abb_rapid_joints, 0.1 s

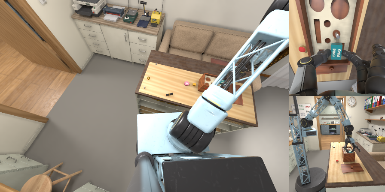R joints 40 47 -15 103 29 30 -55, 502 -531 136, 10 -3 -99, 94 -34 10, 31, tips 0 -30 176, 30 111 168, 0 24 178, -30 111 167. Torso joints 662. Camera 1 200 951, 43 -2 -90, -5 -100 0
MoveAbsJ [40.4,46.7,-14.8,102.6,28.8,29.7,-55.3], vmax, fine, tool0;
g_MoveTo 30.5;
Set_thumb [0.0,-29.5,175.6];
Set_index [30.3,110.6,168.0];
Set_middle [0.0,24.3,177.8];
Set_ring [-30.3,111.4,167.1];
Set_torso [662.0];

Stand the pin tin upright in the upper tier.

MoveAbsJ [40.6,46.8,-14.6,102.6,28.9,29.4,-55.4], vmax, fine, tool0;
g_MoveTo 15.5;
Set_thumb [0.0,-26.4,174.8];
Set_index [30.3,110.5,168.0];
Set_middle [0.0,19.1,176.3];
Set_ring [-30.3,111.1,167.3];
